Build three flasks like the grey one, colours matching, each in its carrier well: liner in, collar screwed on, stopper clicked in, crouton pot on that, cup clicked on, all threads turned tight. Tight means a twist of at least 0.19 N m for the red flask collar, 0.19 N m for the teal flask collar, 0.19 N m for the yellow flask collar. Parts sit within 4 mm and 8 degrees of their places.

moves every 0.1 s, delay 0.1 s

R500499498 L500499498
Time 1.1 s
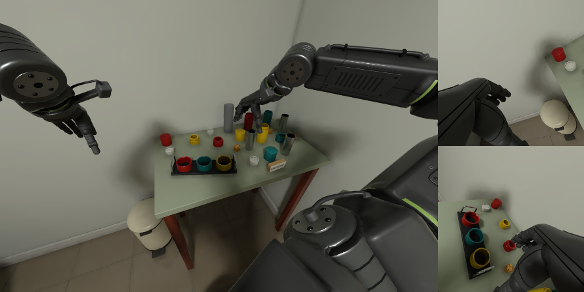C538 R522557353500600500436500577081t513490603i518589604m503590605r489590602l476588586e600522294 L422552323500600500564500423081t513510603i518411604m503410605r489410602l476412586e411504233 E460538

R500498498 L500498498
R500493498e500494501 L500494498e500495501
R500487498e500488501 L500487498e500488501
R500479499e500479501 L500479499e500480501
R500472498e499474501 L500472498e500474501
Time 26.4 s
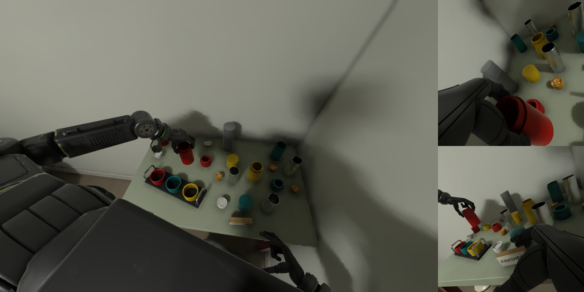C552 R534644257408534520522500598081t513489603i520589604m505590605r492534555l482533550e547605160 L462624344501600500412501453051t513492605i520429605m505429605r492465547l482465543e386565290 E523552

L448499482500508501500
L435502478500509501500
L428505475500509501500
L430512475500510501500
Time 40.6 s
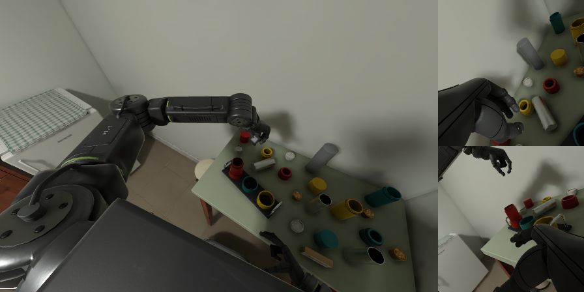C552 R534644256408534520522500598081t513489603i520589604m505590605r492534555l482533550e546605160 L536607340500600500412500452012t513473604i520448605m505448605r492466555l482467550e440567331 E523552

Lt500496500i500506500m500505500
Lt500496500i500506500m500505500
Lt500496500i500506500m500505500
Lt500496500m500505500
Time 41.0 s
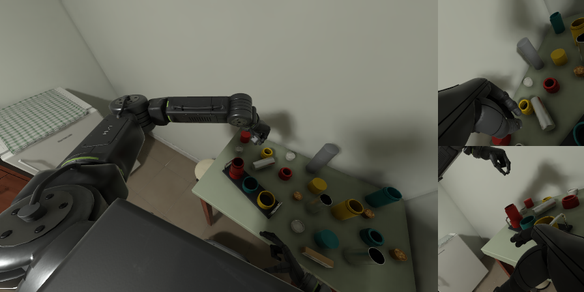C552 R534644257408534520522500598081t513489603i520589604m505590605r492534555l482533550e546605160 L536607340500600500412500452001t513468604i520455606m505454605r492466556l482467550e440567331 E523552

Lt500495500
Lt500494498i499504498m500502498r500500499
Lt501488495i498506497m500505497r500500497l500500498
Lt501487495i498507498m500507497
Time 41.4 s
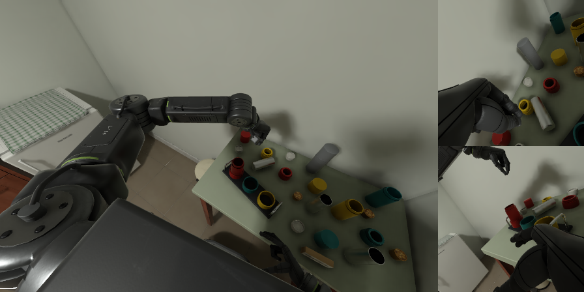C552 R534644256408534520522500598081t513489603i520589604m505590605r492534555l482533550e547605160 L537607340500600500412500452000t513465604i520458605m505458605r492466555l482467550e441567331 E523552

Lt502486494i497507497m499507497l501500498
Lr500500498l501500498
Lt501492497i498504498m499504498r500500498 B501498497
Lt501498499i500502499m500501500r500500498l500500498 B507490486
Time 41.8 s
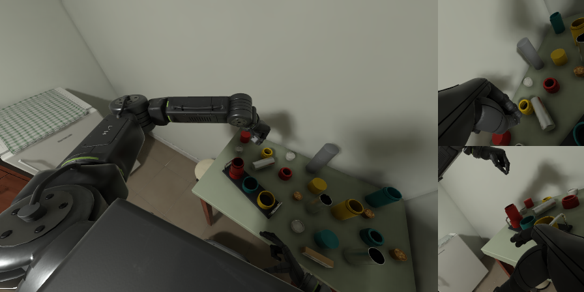C552 R534644256408534520522500598081t513489603i520589604m505590605r492534555l482533550e547605160 L536607340500600500412500452000t512462604i519458605m504459605r492466552l483467547e441567331 E523552

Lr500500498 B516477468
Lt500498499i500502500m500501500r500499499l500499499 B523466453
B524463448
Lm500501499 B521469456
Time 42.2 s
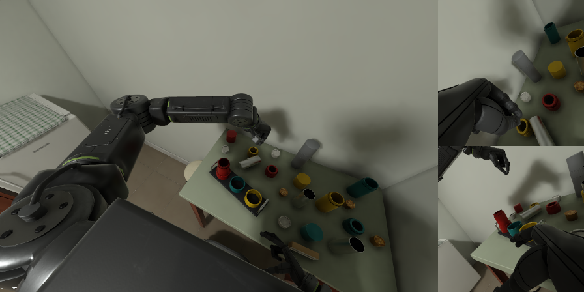C552 R536644256408534521522500598081t513489603i520589604m505590605r492534555l482533550e548605160 L538606339500600500412501452000t513464604i520458606m505458605r492466550l482466545e439567329 E523552

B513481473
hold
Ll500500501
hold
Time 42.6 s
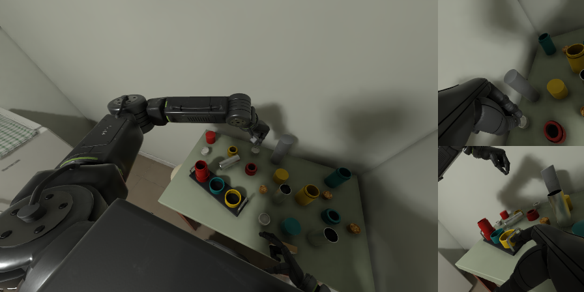C552 R532644256408534520522500598081t513489603i520589604m505590605r492534555l482533550e543604159 L535607339499600500412500452000t513464604i520458606m505458605r492465550l482466545e437566330 E523552

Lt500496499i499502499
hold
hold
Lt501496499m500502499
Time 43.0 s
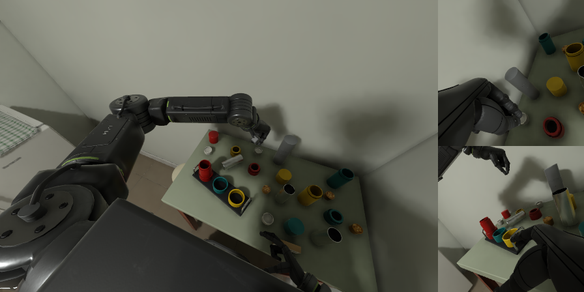C552 R534644256408534520522500598081t513489603i520589604m505590605r492534555l482533550e547605160 L537607340500600500412500452000t512464604i520458605m505458605r492465550l482466546e441567331 E523552

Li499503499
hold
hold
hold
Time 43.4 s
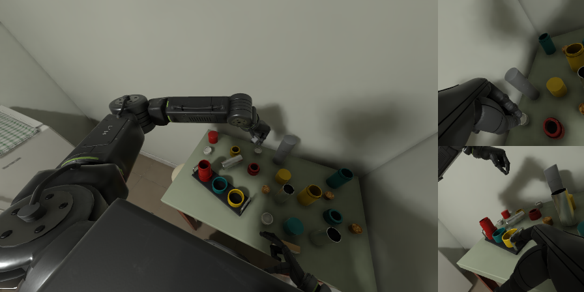C552 R534644256408534520522500598081t513489603i520589604m505590605r492534555l482533550e547605160 L537606340500600500412500452000t513464604i520458605m505458605r492465550l482466546e441567331 E523552

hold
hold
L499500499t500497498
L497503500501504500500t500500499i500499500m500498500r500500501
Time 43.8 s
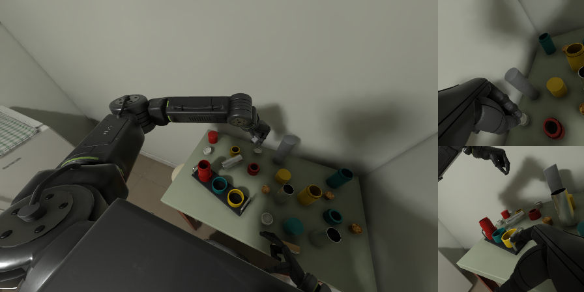C552 R534644256408534520522500598081t513489603i520589604m505590605r492534555l482533550e546605160 L536607340500600500412500452000t513464604i520458605m505458605r492465550l482466546e440567331 E523552

L496507501501508500500t499513501i502486502m501485502r500500502l500500501
L493513503502514501500t500526501i502475501m501477501l500500502
L491517505502519501500t500528501i500472500m500476500r500500502
L489521506503523501500i499481498m500482499
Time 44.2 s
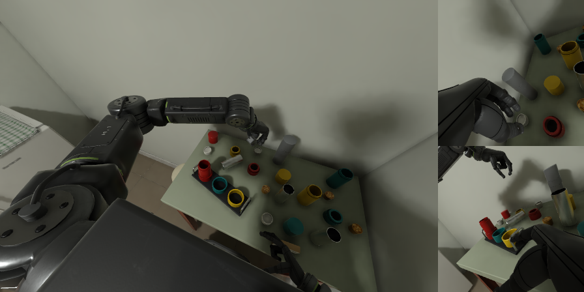C552 R534644256408534520522500598081t513489603i520589604m505590605r492534555l482533550e547605160 L535609340499600502408500460027t512481605i522441607m505441606r492465552l482466548e439567330 E523552

L488523506503525501500r500500502l500500501
L488523506503525500500
L489523506503526500500
L489523507503526500500r500500501
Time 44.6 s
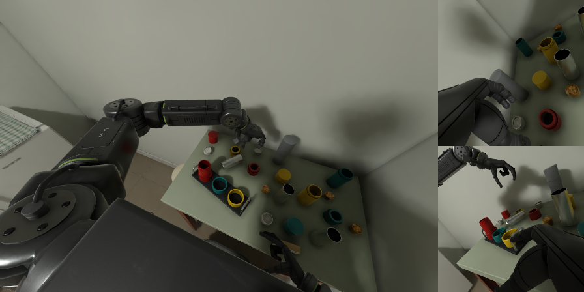C552 R534644256408534520522500598081t513489603i520589604m505590605r492534555l482533550e547605160 L532616342499600505401500485054t512494605i520427605m505428605r492465554l482466549e436569329 E523552

L488524507504526500500l500501501
L488524507504526499500r500501501
L488524507504526499500
L488524506504526499500
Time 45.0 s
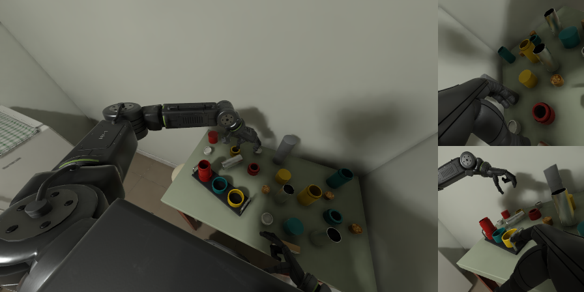C552 R534644256408534520522500598081t513489603i520589604m505590605r492534555l482533550e547605160 L529623345501600508401500512055t512495605i520427605m505428605r492466555l482467550e434571328 E523552

L488523507504526499500
L488524506504526499500e504509498
L488523507503526499500l501500500
L488524507503526498500
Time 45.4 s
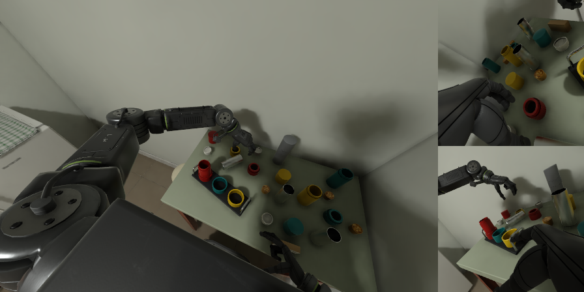C552 R534644256408534520522500598081t513489603i520589604m505590605r492534555l482533550e547605160 L525631347505599511408500538055t512495605i520427605m505428605r492466555l482467550e435575327 E523552

L488524507503526498500
L488524507503526498500
L488523506503526498500
L488523507503526498500
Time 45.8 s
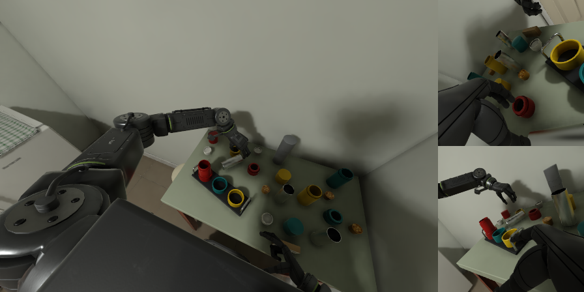C552 R534644256408534520522500598081t513489603i520589604m505590605r492534555l482533550e547605160 L522638350510599512421500562055t512495605i520427605m505428605r492466555l482467550e438578327 E523552

L488523506503525497500
L488523507503524497500
L489523506502523498500
L491524504502518499500
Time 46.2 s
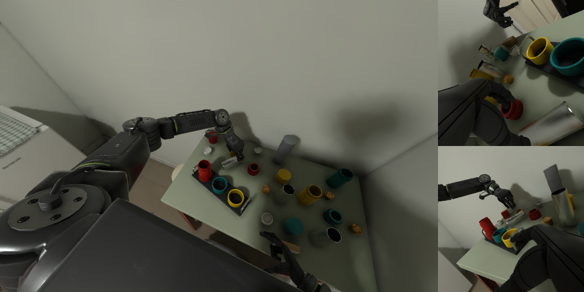C552 R534644256408534520522500598081t513489603i520589604m505590605r492534555l482533550e547605160 L518645352516598511440501580055t512495605i520427605m505428605r492466555l482467550e442582326 E523552

L494523503501513499500
L497517501
L498510500
L499504500501501500500
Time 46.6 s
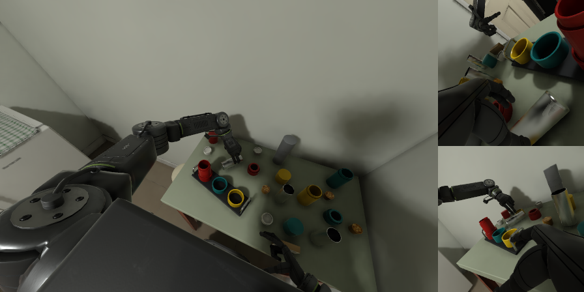C552 R534644256408534520522500598081t513489603i520589604m505590605r492534555l482533550e546605159 L517652353518598509452501588055t512495605i520427605m505428605r492466555l482467550e447585325 E523552

L499501499
hold
hold
L501505500
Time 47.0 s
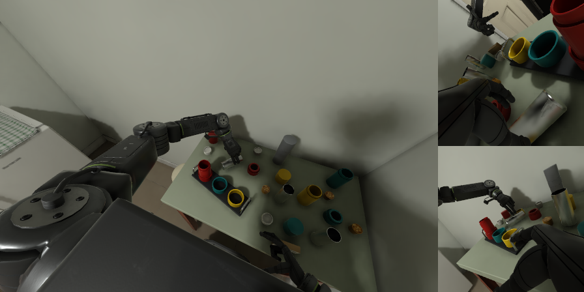C552 R534644256408534520522500598081t513489603i520589604m505590605r492534555l482533550e547605160 L517653353518598510452500588055t512495605i520427605m505428605r492466555l482467550e448586325 E523552

L503510500
L504515501
L504517501
L504518502
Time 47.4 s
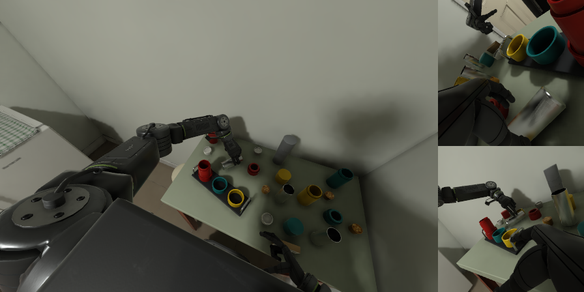C552 R534644256408534520522500598081t513489603i520589604m505590605r492534555l482533550e547605160 L517656354518598510452500588055t512495605i520427605m505428605r492466555l482467550e450587324 E523552

L504519501t500499500i500504500m500503500
L503518501t500496500i500506500m500505500
L503517500m500505500
Li500505500m500505500
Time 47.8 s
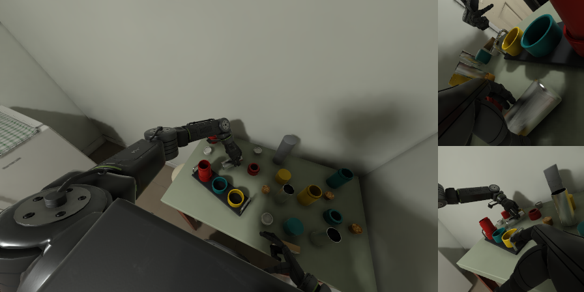C552 R534644256408534520522500598081t513489603i520589604m505590605r492534555l482533550e546605160 L518662354518598510452500588049t512493605i520432605m505431605r492466555l482467550e455589323 E523552

Lt500497500i500505500m500505500
L500502499t500496500i500505500m500505500
Li500505500m500505500
Lt500501500i500505500m500501500
Lt501491499i499503500m500504499r500500499
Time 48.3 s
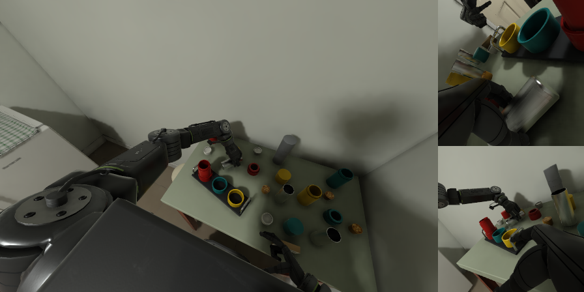C552 R534644256408534520522500598081t513489603i520589604m505590605r492534555l482533550e546605160 L519664354518598510452500588041t512490605i520437605m505437606r492466555l482467550e457590322 E523552

Lt502481497i499506499m500507498r500500498l500500498
Lt502473494i498509498m500511496r500500497
Li499510497
Lt502474494i499513497m499514496r500500498l501500498
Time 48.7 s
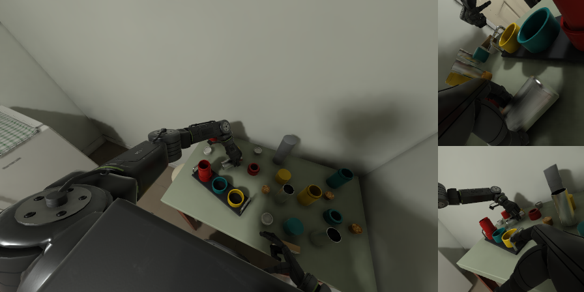C552 R534644256408534520522500598081t513489603i520589604m505590605r492534555l482533550e546605160 L519664354518598510452500588038t513488604i520438605m505437605r492466554l482467548e458590322 E523552

Lt502475494r500500498
Lr500500498l500500498
hold
Lt501475494r500500498l500500498
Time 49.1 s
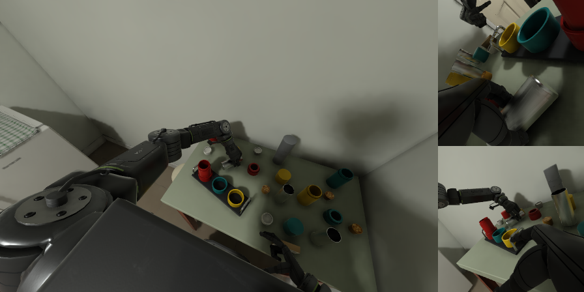C552 R534644256408534520522500598081t513489603i520589604m505590605r492534555l482533550e547605160 L519664354518598510452500588037t513487604i520439605m505438605r492467551l483467546e457590322 E523552

L500499500
L501499500
Lr500499498l500499499
hold
hold
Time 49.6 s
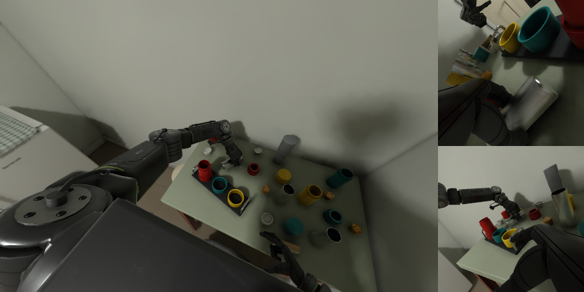C552 R534644256408534520522500598081t513489603i520589604m505590605r492534555l482533550e546605160 L519664354518598510452500588037t513487604i520439605m505438605r492466548l482466544e458590322 E523552

hold
L499487499r499499499l500499499e492492505
L499474499e484486508
L498461499500499500500e475481511
L498455498500497500500e472480510
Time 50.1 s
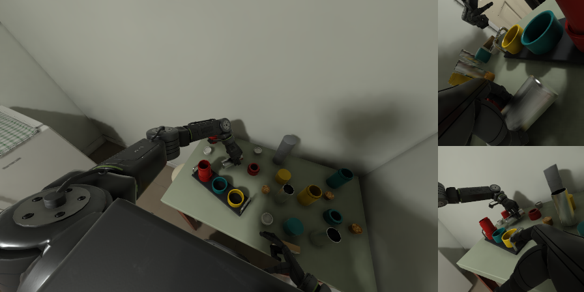C552 R534644256408534520522500598081t513489603i520589604m505590605r492534555l482533550e546605159 L519660355518598511452500588037t513487604i520439605m505438605r491465547l482465543e456589323 E523552

L498461497500491500500
L498472495499486500500
L499485495499480500500
L499493494499476499500
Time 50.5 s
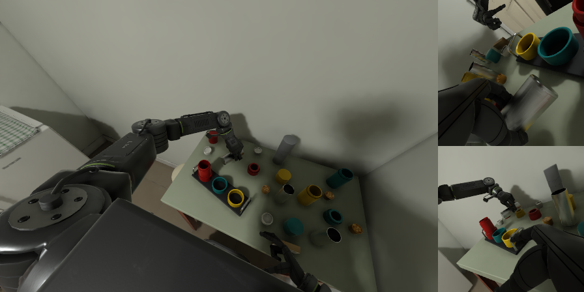C552 R534644256408534520522500598081t513489603i520589604m505590605r492534555l482533550e547605160 L519649354517598512444499583037t512487604i520439605m505438605r491465547l482465543e448584326 E523552

L499497494500474499500
L499498494500473499500
L499499493500473500500
L499499493500473500500e478495497
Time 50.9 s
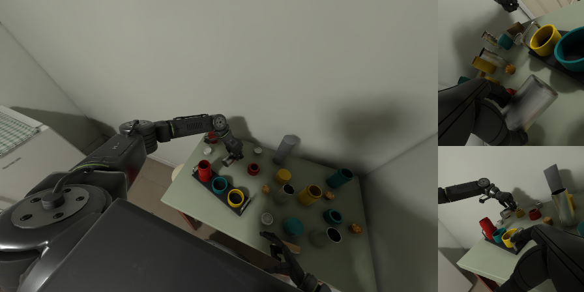C552 R534644256408534520522500598081t513489603i520589604m505590605r492534555l482533550e547605160 L519648353513598516424500565037t512487604i520439605m505438605r491465547l482465543e439584325 E523552

L499499494500473499500e480493498
L500499494500472499500
L500499494500472499500
L500499494500472499500
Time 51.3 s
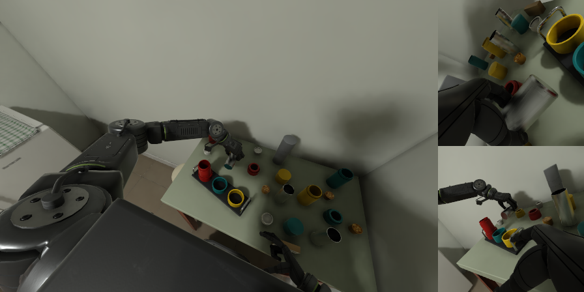C552 R534644256408534520522500598081t513489603i520589604m505590605r492534555l482533550e547605160 L518649352508598520409499541037t512487604i520439605m505438605r491465547l482465543e433582324 E523552

L499498494500473499500
L500498494500473499500
L500498494499473499500
L500499494499472499500
